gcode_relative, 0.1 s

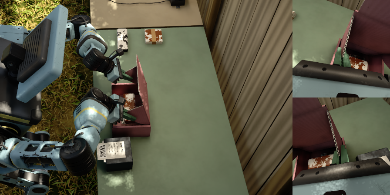R 576 -91 146, 76 -5 -65, -7 -100 -1, 3. L 581 115 152, 72 4 -69, 7 -100 2, 2. Base. Camera 439 -970 1541, 12 57 -81, 99 -12 6

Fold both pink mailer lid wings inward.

T1 G91 G1 X-3.2 Y-0.9 Z-5.5 A0.0 B-3.5 C0.5 S2.9
T2 G91 G1 X-3.9 Y0.4 Z-5.8 A0.7 B-4.1 C-0.4 S3.1
